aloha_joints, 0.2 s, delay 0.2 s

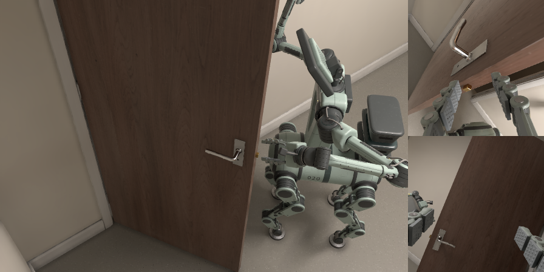R joints 61 42 31 118 -60 78 1, 317 -256 1298, 28 91 29, 92 -34 18, 116. L joints 72 134 -46 112 -24 71 14, 329 445 1090, 69 -48 -54, 11 -67 73, 50. Torso joints 240. Camera 410 1549 2390, 9 -66 -75, -99 -14 1
[1.255, 2.346, -0.810, 1.949, -0.424, 1.242, 0.252, 0.43, 1.070, 0.735, 0.543, 2.061, -1.040, 1.365, 0.013, 1.00, 0.240]

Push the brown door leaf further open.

[1.355, 2.364, -0.528, 2.203, -0.580, 1.168, 0.790, 0.43, 1.070, 0.736, 0.543, 2.061, -1.040, 1.365, 0.013, 1.00, 0.239]
